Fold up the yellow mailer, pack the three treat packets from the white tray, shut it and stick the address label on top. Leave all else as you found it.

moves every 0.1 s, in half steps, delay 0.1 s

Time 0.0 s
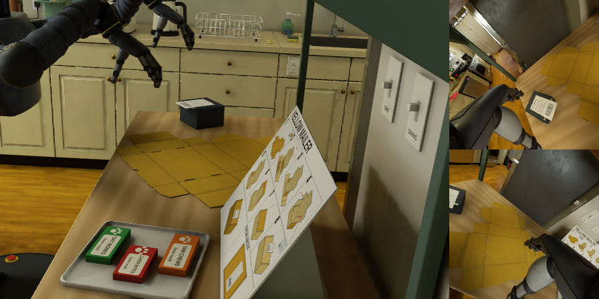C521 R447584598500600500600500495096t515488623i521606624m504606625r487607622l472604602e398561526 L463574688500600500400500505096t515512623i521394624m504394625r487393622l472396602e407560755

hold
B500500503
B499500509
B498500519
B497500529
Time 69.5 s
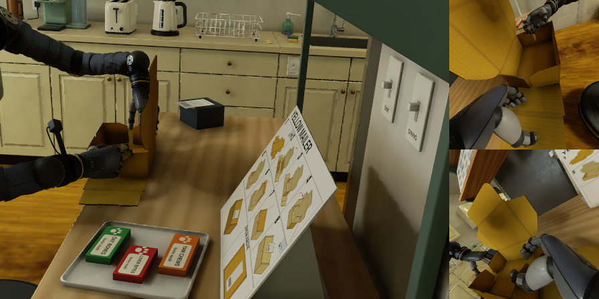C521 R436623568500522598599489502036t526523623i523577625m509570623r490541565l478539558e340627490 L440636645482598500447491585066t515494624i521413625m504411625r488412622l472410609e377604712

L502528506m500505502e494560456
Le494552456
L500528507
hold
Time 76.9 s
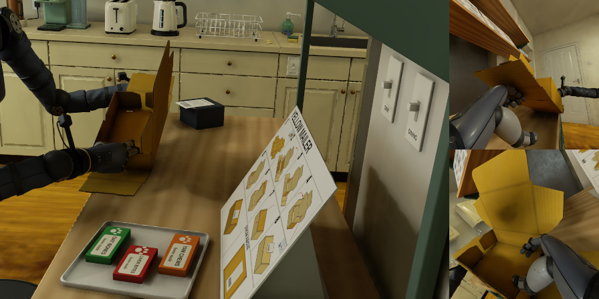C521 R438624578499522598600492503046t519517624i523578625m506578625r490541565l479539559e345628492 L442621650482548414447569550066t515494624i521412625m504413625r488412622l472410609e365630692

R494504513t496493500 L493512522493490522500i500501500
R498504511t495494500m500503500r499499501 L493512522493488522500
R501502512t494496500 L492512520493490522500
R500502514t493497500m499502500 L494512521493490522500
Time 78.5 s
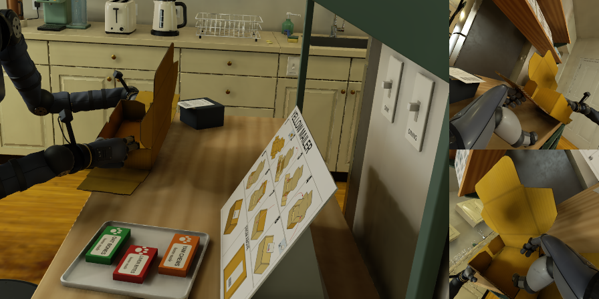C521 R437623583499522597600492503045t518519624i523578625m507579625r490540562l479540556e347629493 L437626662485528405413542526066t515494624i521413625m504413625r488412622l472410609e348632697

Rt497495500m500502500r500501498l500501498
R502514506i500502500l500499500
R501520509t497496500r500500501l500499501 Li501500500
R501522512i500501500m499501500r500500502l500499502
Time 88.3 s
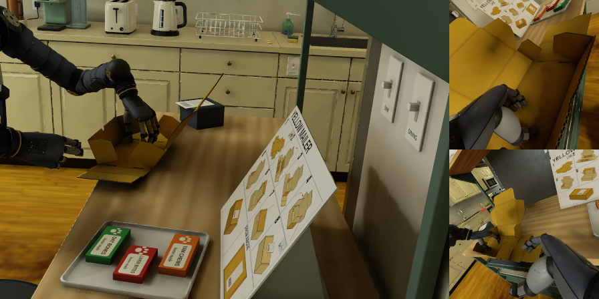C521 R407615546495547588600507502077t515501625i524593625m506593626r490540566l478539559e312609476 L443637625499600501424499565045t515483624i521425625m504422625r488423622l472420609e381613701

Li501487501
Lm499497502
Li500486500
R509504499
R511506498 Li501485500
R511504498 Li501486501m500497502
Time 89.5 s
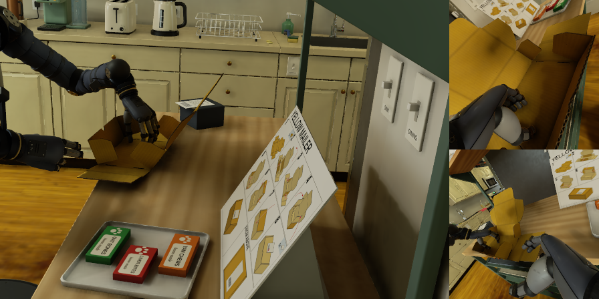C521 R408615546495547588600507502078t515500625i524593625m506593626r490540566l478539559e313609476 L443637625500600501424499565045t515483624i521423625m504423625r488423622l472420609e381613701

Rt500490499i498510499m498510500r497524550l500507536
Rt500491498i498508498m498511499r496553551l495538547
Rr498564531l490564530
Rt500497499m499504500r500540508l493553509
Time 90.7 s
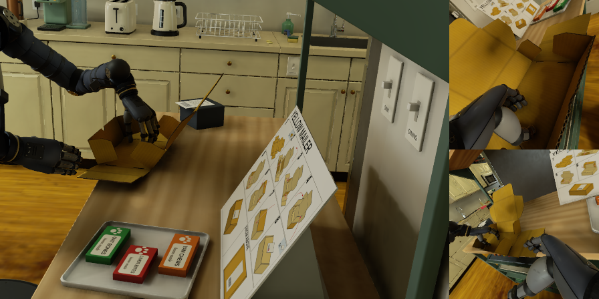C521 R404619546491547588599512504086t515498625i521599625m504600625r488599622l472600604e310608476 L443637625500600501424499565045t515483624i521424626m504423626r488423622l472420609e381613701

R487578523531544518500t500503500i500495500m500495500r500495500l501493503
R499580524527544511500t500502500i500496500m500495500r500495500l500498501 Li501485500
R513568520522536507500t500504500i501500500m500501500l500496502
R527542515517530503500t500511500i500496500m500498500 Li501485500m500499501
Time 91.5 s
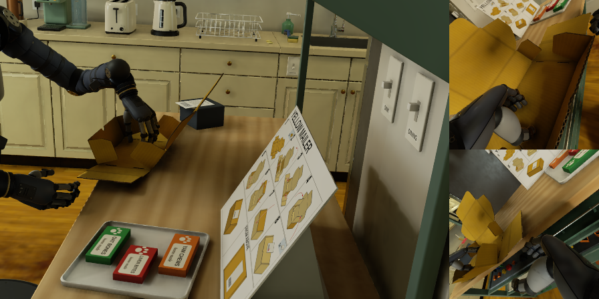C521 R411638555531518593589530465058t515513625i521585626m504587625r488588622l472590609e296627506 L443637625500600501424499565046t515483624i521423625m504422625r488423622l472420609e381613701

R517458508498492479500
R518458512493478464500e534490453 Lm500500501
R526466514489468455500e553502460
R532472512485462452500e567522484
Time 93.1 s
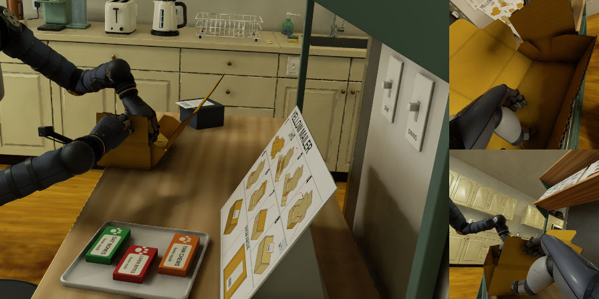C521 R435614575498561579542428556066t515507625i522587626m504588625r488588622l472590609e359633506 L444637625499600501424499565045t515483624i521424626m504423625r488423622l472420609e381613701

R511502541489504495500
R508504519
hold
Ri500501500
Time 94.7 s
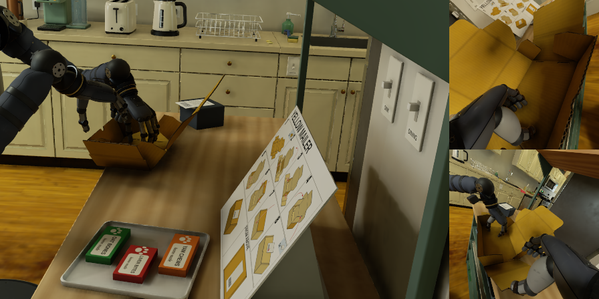C521 R432599564501597522577485562066t515507625i521587626m504588625r488588622l472590609e379608488 L443637625500600501424499565045t515483624i521423626m504423626r488423622l472420609e381613701

R535490588470516513500
R536498608475512509500
R532514606482508505500
R527534590487506502500 Lm500502500
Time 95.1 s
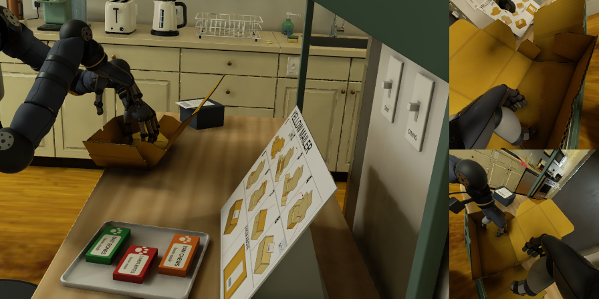C521 R437598582496600504583501556066t515507625i521587625m504588625r488588622l472590609e398601504 L443637625499600501424499565045t515483624i521423626m504423625r488423622l472420609e381613701

R522562569491506501500
R518590555496504501500
R512606535497502499500 Li500484499m500502500
R507608514
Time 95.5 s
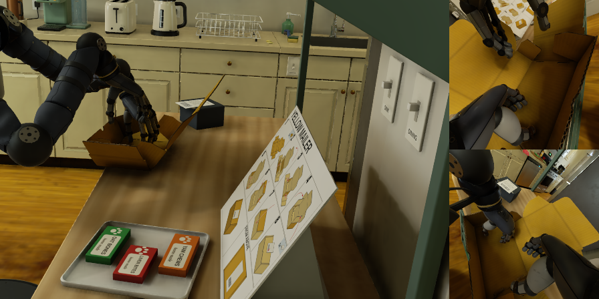C521 R440615597495600497585506553066t515507625i521587626m504588625r488588622l472590609e402606519 L443637625499600501424499565045t515483624i521423626m504423625r488423622l472420609e381613701

R506604501
R504598499
R504584499 L498516501i500484501
R504566499 L497492502
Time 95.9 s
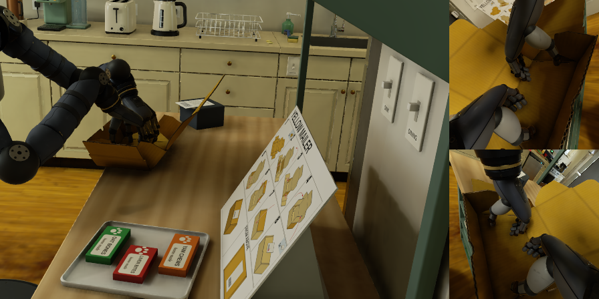C521 R441636598495600497585505553066t515507625i521587626m504588625r488588622l472590609e394615516 L443637625499600502424498565048t515483624i521418625m504423625r488423622l472420609e381613701

R504540499 L498460501m500502501
R499534496 L502426499i500504500m500499500
R498532497494502506500i501504501 L504408499499498503500i500513500
Rm500503501 L506400501494498506500i500514500
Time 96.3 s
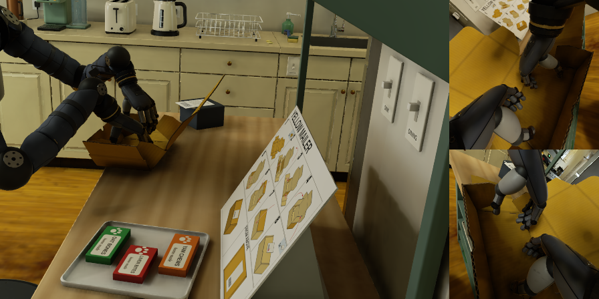C521 R441637598499600500585501552063t515507625i521585625m504585625r488588622l472590609e392616515 L442623625496600503424495565049t515483624i521414626m504424625r488423622l472420609e387608700

Ri501505500m500504501 L512408507482490517500i500509500
R499532496 L521424513466480528500
Ri501506500 L531444520456474534500
Rm500504501 L539460527452470537500
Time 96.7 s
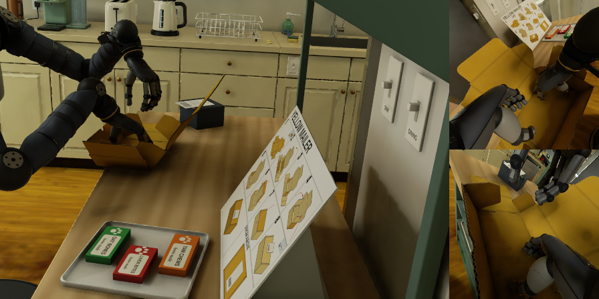C521 R441637598499600500585501552064t515507625i521585625m504586624r488588622l472590609e392616515 L445605626480596479417495556045t515483624i521423626m504423625r488423622l472420609e391604700

Rt500499500i501506501m500505502 L534478523466478528500
L519494511484490513500
Ri501507501 L508502502
Ri501508500
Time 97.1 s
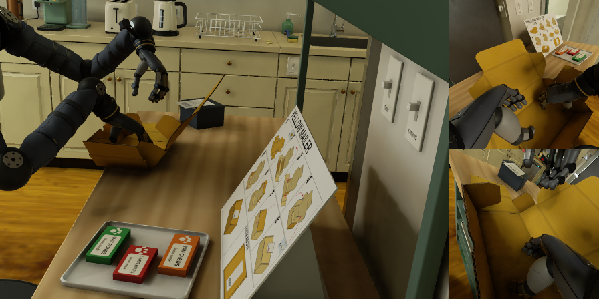C521 R441637598500600500585500552064t515507625i521585626m504586625r488588622l472590609e392616515 L448601628472588461412493548045t515483624i521423626m504423625r488423622l472420609e391605700

Rm500506502
Rm500506501
Ri501508499
Ri500509499 L508506504
L509506506
Ri500509500m500506502
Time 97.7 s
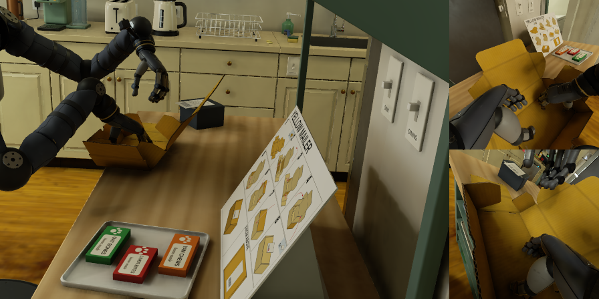C521 R441637598500600500585501552065t515506625i521586625m504587625r488588622l472590609e392616515 L448601629472588462412493548045t515483624i521423626m504423625r488423622l472420609e390605700

hold
Rt500500499
Ri501510500m500506502
Lt500501501i500498500m500499500
Lt500509502i501490502m500493501r500509497l501503500
Lt500519501i502479501m501483501r501524484l503519495
Rm500507502 Lt501524498i502479499m502476500r502536461l506536480
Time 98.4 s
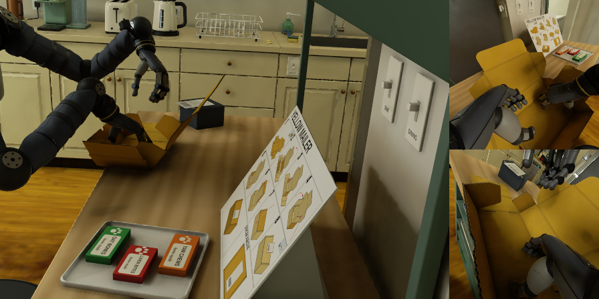C521 R441637598500600500585500552065t515506624i521586626m504587625r488588622l472590609e392616515 L448601629472588462412493548050t514486625i521420626m504422626r488425621l472421609e390605700

Ri501511499 Lt501520497i502483497m502478499r502528454l506536459
Lr502512466l504520457
Lr501502485l501505474
Ri500505499m499507502 Lr500500496
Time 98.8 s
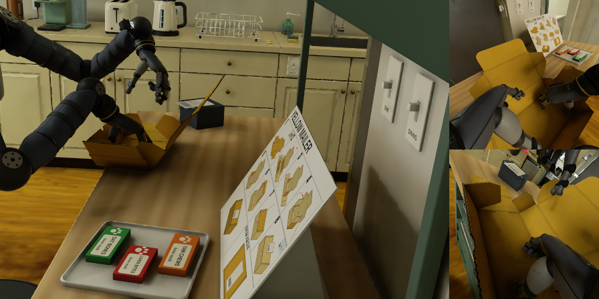C521 R441637598500600500585500552069t515506624i522595625m504586624r488588622l472590609e392616515 L448602629472588462412493548096t515511623i524395625m506395626r490461572l479462566e390605700

Rt500500501i499496500m499509503 Lm500499500r500499495l500499496
Ri499493500
Ri499492500m499510503 Lr500500498l500500498
Ri500492500m499511503 Lr500500499
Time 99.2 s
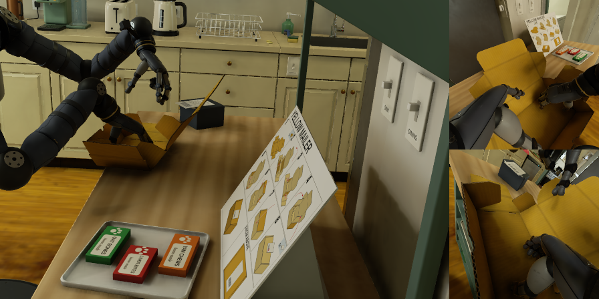C521 R441637598500600499585501552069t515506624i521594625m504585624r488588622l472590609e392616516 L448602629472588462412493548096t515512623i524395624m506394626r490460567l479461560e390605700

Ri500492501
Ri500493501m499512503
Ri500493501
Ri500492501m499513503
Ri500491501m500514503
hold
Rt501499500i500494501m500512503
Rt501503500i500496500m500504501
Rt501508499i500494500m500501500
Rt500511499i500493500m500499500
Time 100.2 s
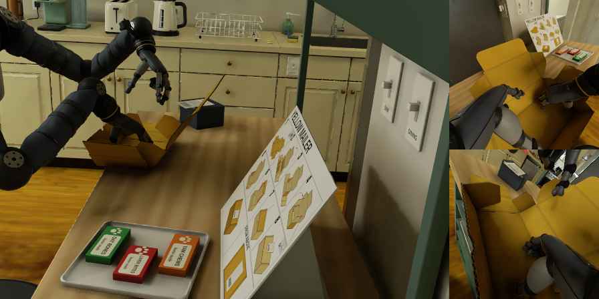C521 R441637598500600499585500552066t515506625i521590625m504585625r488588622l472590609e392616515 L448602629472588462412493548096t515512623i524395624m506394626r490460566l479461560e390605700

Rt500510500m500500501
Rt500506500
Rt500501501i500494501m500501501
Rt500499500i500495501m500502501
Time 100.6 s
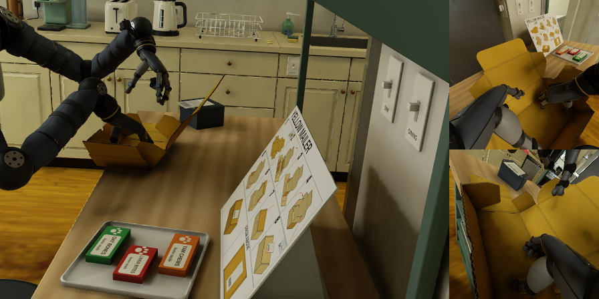C521 R442637598499600500585501552060t515512624i521589625m504584624r488588622l472590609e392616516 L448602629472588462412493548096t515512623i524395624m506394626r490460566l479461560e390605700

Rt500498500i500496501
Rt500497500
Ri500497500m500503501
Rt500497500
Rt500496500
hold
hold
hold
hold
hold
hold
hold
hold
hold
Rt500497500
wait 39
L533514514473490506500
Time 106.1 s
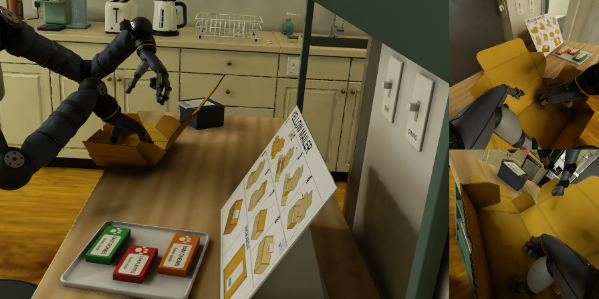C521 R442637598499600500585501552062t515510624i521589625m504584624r488588622l472590609e392616516 L449602629472588462412493548096t515512623i524395624m506394626r490460566l479461560e390605700

L559528528444478513500
L557538534432472517500
L540540531431470515500
L526542524432470514500
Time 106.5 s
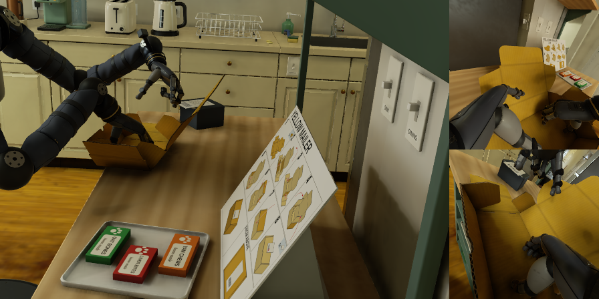C521 R442637598499600499585501552062t515510624i521589625m504584624r488588622l472590609e392616516 L459607634475557422405502531096t515512623i524395624m506394626r490460566l479461560e379617698

L515544519436472516500
L499548517454480514500
L485548517473488511500
L483536511489494509500
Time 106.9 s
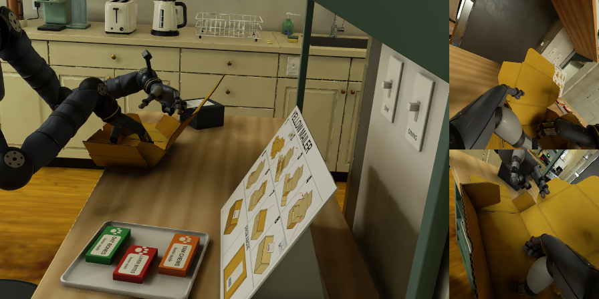C521 R442637598499600500585501552062t515510624i521589625m504584624r488588622l472590609e392616516 L459614637485526405401502516096t515512623i524395624m506394626r490460566l479461560e369628693

L486524504498498508500
L482512502502500506500
L476506499
L471504500m500501500
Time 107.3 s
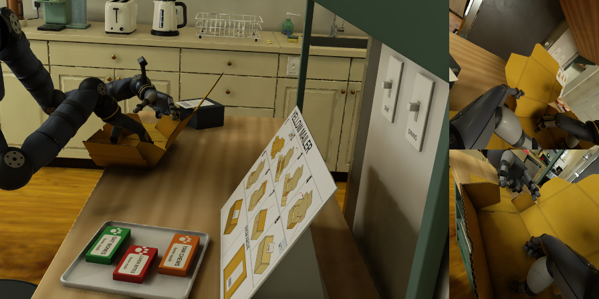C521 R442637598499600500585501552062t515510624i521589625m504584624r488588622l472590609e392616516 L454618638485523404401497514096t515512623i524395624m507393625r490460566l479461560e362630693

L471504500e472510502
L471504500499502503500m499502500
L472506497501502504500m499502500
L474514501500500500500m499502500
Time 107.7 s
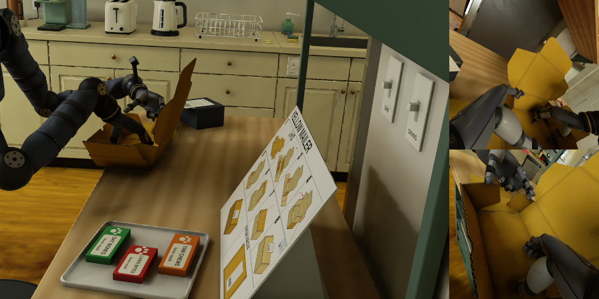C521 R442637598499600500585501552062t515510624i521589625m504584624r488588622l472590609e392616516 L446618638485523404401496515096t515512623i524395624m507393625r490460566l479461560e354632694

L475522502498500494500
L486528500498500489500
L497530499498500487500
R497530495 L502522499499502491500m497501500
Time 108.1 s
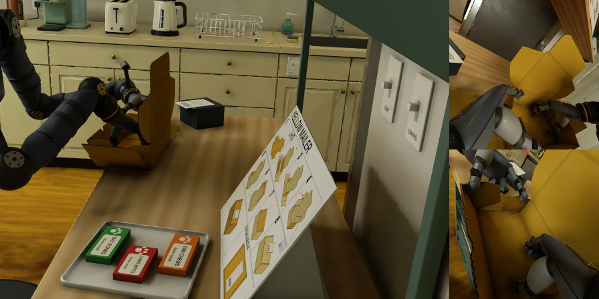C521 R442637598499600499585501552063t515510624i521590625m504584624r488588622l472590609e392616516 L442622638487523403401505514096t519513623i524395624m509395625r490460566l479461560e348635692

L504516499t495499500
Lt492499500m496501501
L506514498499500503500t490498500m495501501
Lt489498500
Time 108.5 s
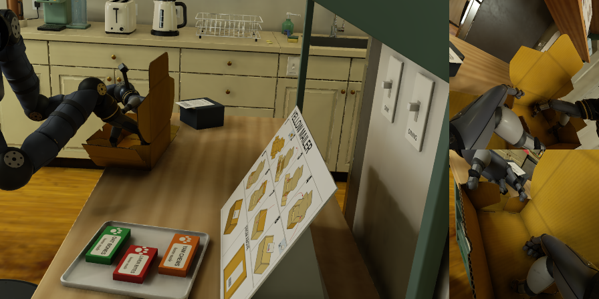C521 R441637598499600499585501552063t515510624i521590625m504585624r488588622l472590609e392616516 L442622638487523403401507515096t521513623i524395624m509394625r490460566l479461560e348635691

Lt488498500m494501501
Lt488497500
Lt487497500
L509518499t493486502i500507501m497507500
L516520494501500502500t495482502i500512501m499512500
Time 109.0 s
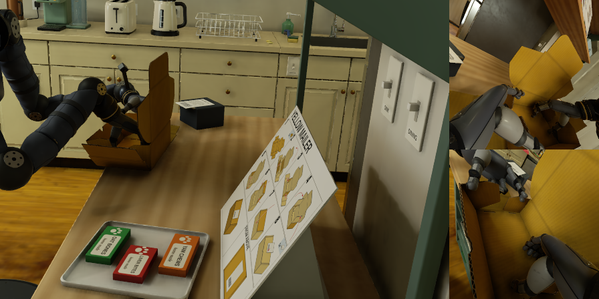C521 R441637598499600499585501552063t515510624i521590625m504585624r488588622l472590609e392616516 L442622638487522403401506515096t519513623i524395625m507394626r490460566l479461560e348635691

L518522491t495484501i500513500
L513522491i500509500m498512500
L511520495500500500500t494492500m497506500r500500499l500500499
L511520495t495474498i499514500m496516499r500500497l501500497
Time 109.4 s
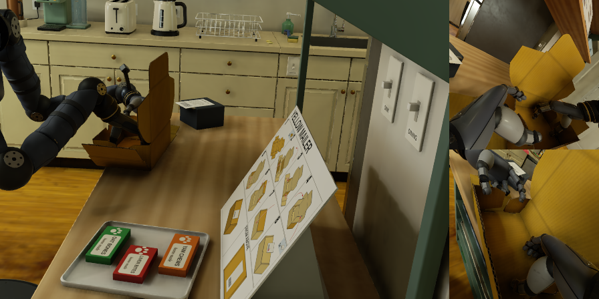C521 R441637598499600499585501552063t515510624i521590625m504585624r488588622l472590609e392616516 L444623638488523403401508514072t523495625i524410625m510406625r490460566l479461560e350635690

L511520495t495467495i499518499m496519498
L511520495501500502500t494481497i499511499m496515498r500500497l501499497
L510520493500500500500t495501500i500499500m497506500r500500497l501500497
L508520494498502501500t495515503i501492501m497501501r500500497
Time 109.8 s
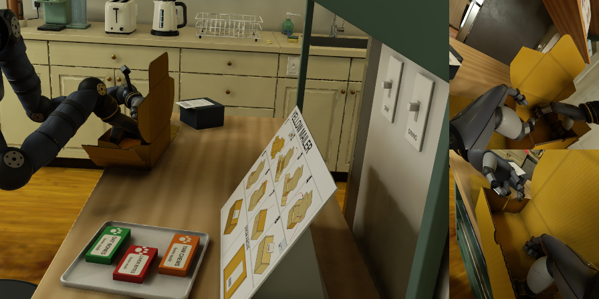C521 R441637598499600499585501552063t515509624i521590625m504585624r488588622l472590609e392616516 L445623637489523403401510514032t521468622i523426625m510417624r490460563l479461557e350636689

L508520494499502503500t494517502i501492500m497498501r500500497l500500498
L508520494501500502500t494516502i500494500m497497501r500500497l500500498
L508522494t493515501i500496500r500499498l500499498
L509522496501502502500t492513500i500497500m497496500l500499499
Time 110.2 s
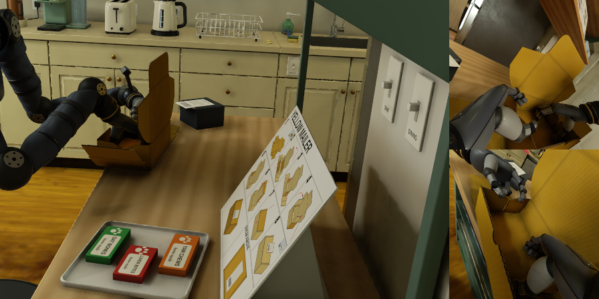C521 R441637598499600499585501552063t515510624i521590625m504585624r488588622l472590609e392616516 L446623637490522403402513513047t524479624i523416625m509417625r491460559l479461554e351636688

L511522495t491512500i500497500m497496500r499498501l500499501
L511522495t491511500r499499502l500500502
L509524496499500503500t491510500m497496501r499500503l500500503
L507524496r500500503l500501503
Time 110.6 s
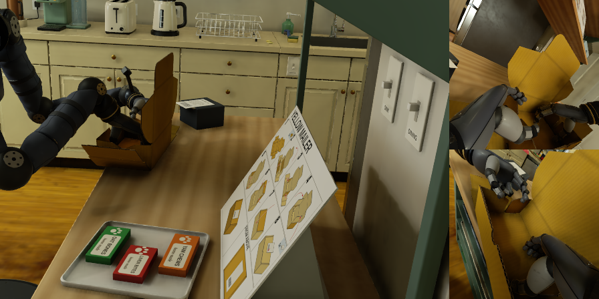C521 R441637598499600499585501552063t515510624i521591625m504585624r488588622l472590609e392616516 L447623636489522403402514514056t524485625i524413625m510415625r490459560l479460554e353636687

L504524492i500499500
L505524489t490508500r500500502
L505524489l500500501
hold
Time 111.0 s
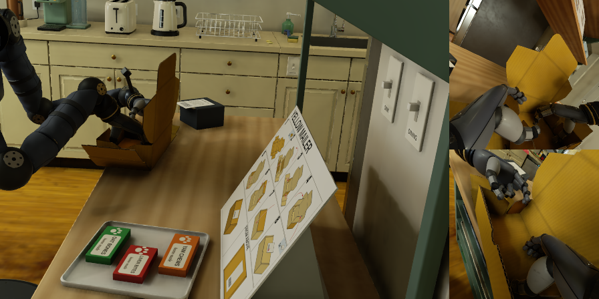C521 R441637598499600499585501552063t515510624i521591625m504585624r488588622l472590609e392616516 L447623635490522403402514514060t525487625i524412625m510413625r490459563l478461557e352636687

Lr500500501
Ll501500501
hold
Lt491492499i500510500m496510500
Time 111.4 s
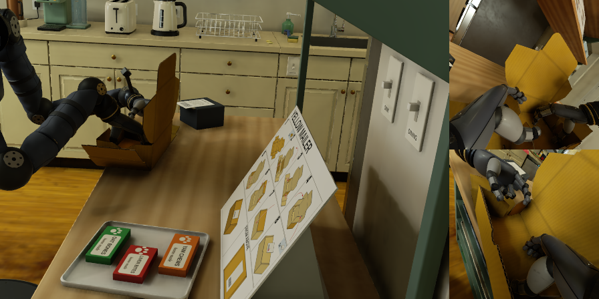C521 R441637598499600499585501552063t515510624i521591625m504585624r488588622l472590609e392616516 L447623634489522403402514514062t525489625i524412625m510412625r490459564l479461558e352637687

L504524499t492478496i499517499m496516498r500500499l500500499
Lt494466491i499522497m496521495r500500497l500500497
Lt495476493i499514497m497514496
R499520496 L505522497t495496499i500502500m497507499r500500497
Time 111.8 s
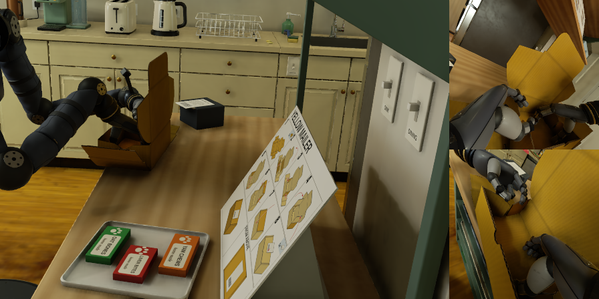C521 R441637598499600499585501552063t515509624i521590625m504585624r488588622l472590609e392616516 L447623635490522403402515514015t519459618i523433623m510425623r490459562l479461556e352637686

R501498494 Lt496514505i500493502m497501501r500500497l501499498
R501470494496498508500t500498500i500496501m500502501 L501520497t497520506i501490502m496498502l501499498
R504440495 Lt498516504i501492501m496498501r500499497l501499498
R504420499 Lt499512501i500494500m496498500l500500498
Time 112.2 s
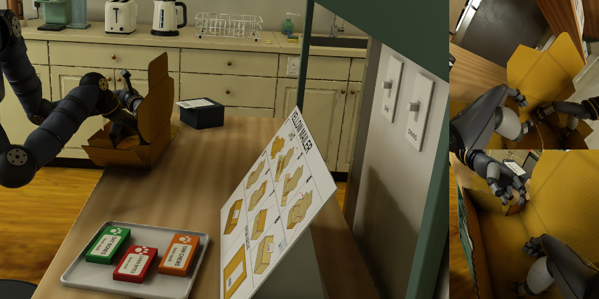C521 R441633597496600498585504553065t515507624i521587625m504587625r488588622l472590609e394615516 L447624634490522403402515514034t516473623i523426625m511422625r490459559l479460554e352637686

R504412502 Lt499508500i500496500m496499500l500499499
R504412495e534454508 Lt499507500i500497500r500499501
R500420478502504499500e523458492 Lm495500501r500500502l500500502
R497432456502510496500 Lt500504501r500500503l500501503
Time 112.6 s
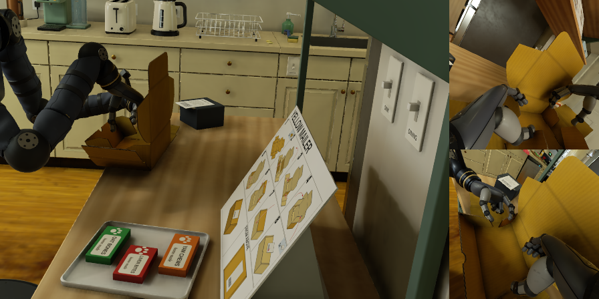C521 R441613596496600498585504552066t515507624i521587626m504587625r488588622l472590609e401606518 L447624634490522403402515514047t515482624i524422625m511419625r490458558l479459553e352637686

R495450431502512496500 Lt500503500i500498500r500501503l500501503
R495468417501512497500 Lt500503500m495500500r500501503l500501503
R494482412502512499500
R502492427502512499500 Lr500500502
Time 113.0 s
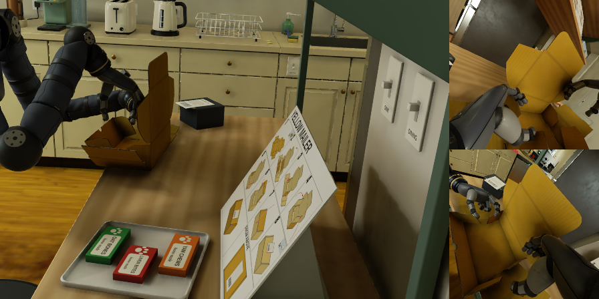C521 R439603581500600499589501545066t515507624i521587626m504587625r488588622l472590609e400602509 L447624634490522403402516514051t515485624i524420625m511418625r490459562l478460556e351637686

R518500459 Ll501500501
R517502467505494497500 Li500499500
R488502428522476486500 Lr500500501
R459502392535462477500 Ll500500501
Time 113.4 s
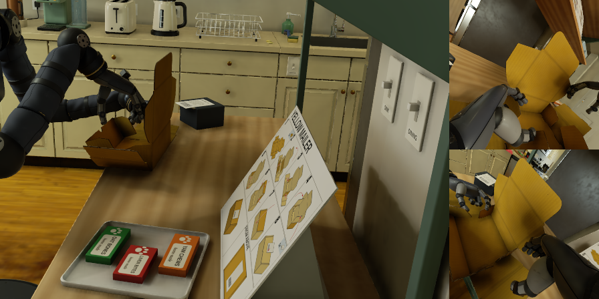C521 R439602567504600508587493548066t515507624i521587626m504587625r488588622l472590609e387604493 L447624635490522403402516514052t515486624i524420625m511419625r490459564l479460558e351637686

R454506396537458473500
R467512421535460474500e335490408
R482526452538460474500i500501500e361502451
R493542468543462474500e397546504
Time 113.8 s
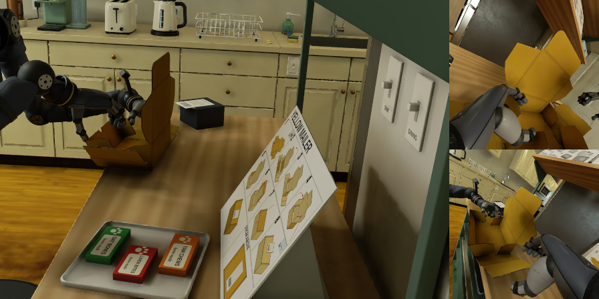C521 R432603550516593534568465564066t515507624i521587626m504587625r488588622l472590609e359604474 L447624634490522403402516514053t515487624i524419625m511418625r490459564l479460558e352637686

R501568473545462474500e433608569
R507596478548460475500e466632612 Lr500500501
R508588490540468481500
R506546501519484489500
